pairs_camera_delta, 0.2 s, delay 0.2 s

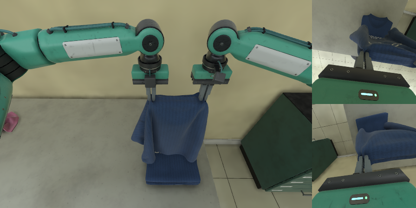R 174 -27 511, 0 70 71, -100 1 0, 5. L -17 -27 508, 1 70 72, 100 -1 0, 4. Base. Head 0 46. Camera 1613, 0 -70 -72

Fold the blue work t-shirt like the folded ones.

R: position x=+9 y=-48 z=+46 rotation rx=+0.2 ry=-0.1 rz=-0.1 grip=-2 | L: position x=+7 y=-48 z=+46 rotation rx=+0.1 ry=-0.1 rz=+0.0 grip=-2 | base forward=+0 left=+0 turn_left=+0.0
